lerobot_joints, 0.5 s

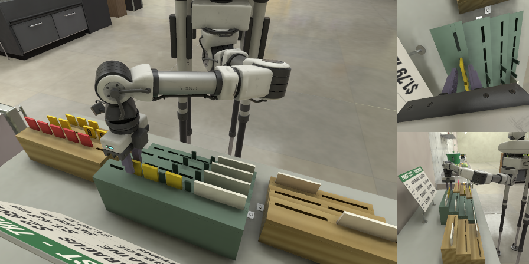R joints -24 102 81 94 78 98 37, 723 -212 191, 0 0 -100, -95 31 0, 25. Torso joints 649. Base. Camera 1110 -39 623, -77 -3 -64, -5 100 1
{"j1.pos": -24.4, "j2.pos": 101.6, "j3.pos": 81.2, "j4.pos": 93.5, "j5.pos": 77.6, "j6.pos": 97.7, "j7.pos": 37.1, "grip.pos": 23, "t1.pos": 649.0, "forward.pos": 0.0, "left.pos": 0.0, "turn_left.pos": 0.0}

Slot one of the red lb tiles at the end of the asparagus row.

{"j1.pos": -23.1, "j2.pos": 104.3, "j3.pos": 78.8, "j4.pos": 91.7, "j5.pos": 75.0, "j6.pos": 100.2, "j7.pos": 36.7, "grip.pos": 23, "t1.pos": 649.0, "forward.pos": -0.1, "left.pos": 0.2, "turn_left.pos": 0.0}
